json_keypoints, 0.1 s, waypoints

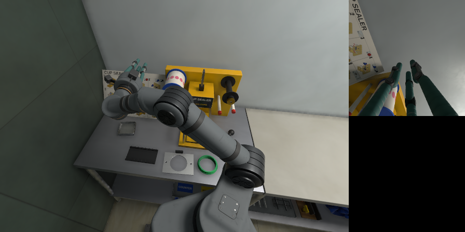R 717 129 424, 92 -39 0, 20 46 86, 28. Base. Head -15 47. Camera 17 148 801, 66 -17 -73, -26 -97 0
{"arm": {"points": [606.4, 176.3, 423.4, 712.0, 118.1, 402.8, 721.4, 140.3, 444.3]}, "base": [0.0, 0.0, 0.000], "head": [-0.260, 0.824]}

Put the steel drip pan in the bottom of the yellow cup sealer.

{"arm": {"points": [601.6, 190.3, 412.2, 701.9, 132.4, 372.7, 717.3, 150.4, 414.5]}, "base": [0.0, 0.2, 0.000], "head": [-0.269, 0.825]}
